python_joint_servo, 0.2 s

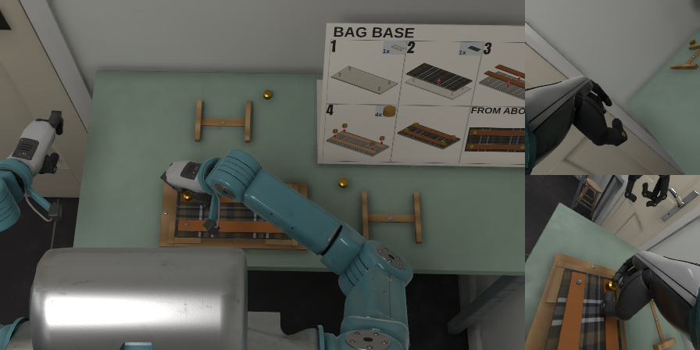R joints 43 14 -58 96 39 -66 -1, 446 38 21, 0 0 -100, 49 87 0, 11, tips 18 28 106, 17 66 108, 7 44 74. L joints 38 70 -56 125 4 -44 72, 504 274 119, 41 -7 -91, -89 16 -42, 19, tips 17 -23 106, 17 -70 108, 6 -43 74. Torso joints 309. Base. Camera -52 -124 1310, 39 2 -92, 3 -100 -1
right.servo_j([0.754, 0.245, -1.008, 1.668, 0.678, -1.149, -0.014])
right.gripper.move(0.011)
right.move_thumb(0.018, 0.028, 0.106)
right.move_index(0.017, 0.066, 0.108)
right.move_middle(0.007, 0.044, 0.074)
left.servo_j([0.661, 1.223, -0.985, 2.183, 0.071, -0.764, 1.251])
left.gripper.move(0.019)
left.move_thumb(0.017, -0.023, 0.106)
left.move_index(0.017, -0.070, 0.108)
left.move_middle(0.006, -0.043, 0.074)
torso.move(0.309)
base.move(0.000, 0.000, 0.000)

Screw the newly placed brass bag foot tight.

right.servo_j([0.754, 0.244, -1.009, 1.670, 0.676, -1.151, -0.012])
right.gripper.move(0.010)
right.move_thumb(0.017, 0.031, 0.106)
right.move_index(0.018, 0.063, 0.108)
left.move_thumb(0.017, -0.023, 0.107)
left.move_index(0.017, -0.070, 0.107)
